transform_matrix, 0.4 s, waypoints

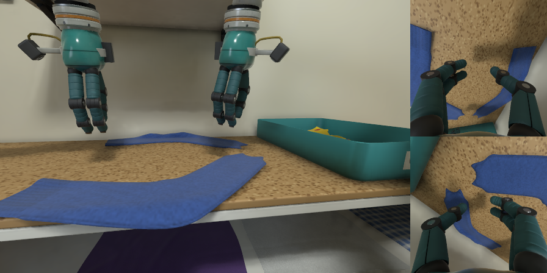R 542 -125 871, 22 0 -98, -76 63 -17, 42, tips 0 -30 145, 12 29 146, -12 29 146. L 553 135 864, 21 0 -98, 97 14 21, 42, tips 0 30 146, 12 -29 147, -12 -29 147. Base. Camera 180 -14 898, 97 -14 -19, -15 -99 0
right matrix: -0.610 -0.762 0.217 0.542 -0.780 0.625 0.001 -0.125 -0.136 -0.168 -0.976 0.871; gripper: 0.042; thumb: 0.000 -0.030 0.145; index: 0.012 0.029 0.146; middle: -0.012 0.029 0.146
left matrix: -0.135 0.968 0.209 0.553 0.991 0.137 0.005 0.135 -0.024 0.208 -0.978 0.864; gripper: 0.042; thumb: 0.000 0.030 0.146; index: 0.012 -0.029 0.147; middle: -0.012 -0.029 0.147
base: 0.000 0.000 0.000

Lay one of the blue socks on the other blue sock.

right matrix: -0.619 -0.760 0.199 0.551 -0.776 0.631 -0.006 -0.127 -0.120 -0.158 -0.980 0.858; gripper: 0.034; thumb: 0.000 -0.023 0.144; index: 0.012 0.025 0.145; middle: -0.012 0.025 0.145
left matrix: -0.134 0.946 0.296 0.574 0.990 0.137 0.008 0.136 -0.033 0.294 -0.955 0.853; gripper: 0.034; thumb: 0.000 0.023 0.144; index: 0.012 -0.024 0.146; middle: -0.012 -0.024 0.146
